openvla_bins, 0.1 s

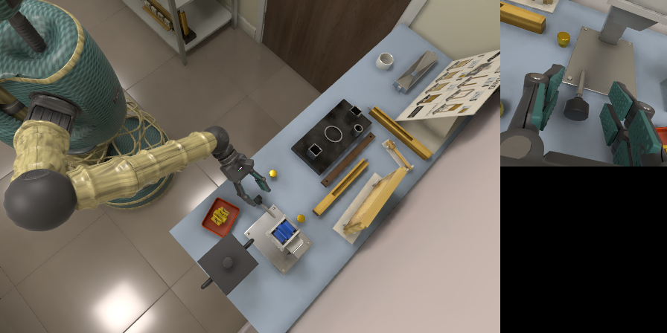R 22 90 1046, 55 74 39, -70 66 -27, 56. Base. Camera 1091, 5 -33 -94

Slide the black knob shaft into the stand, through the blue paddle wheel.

129 130 132 128 128 128 127 128 128 128
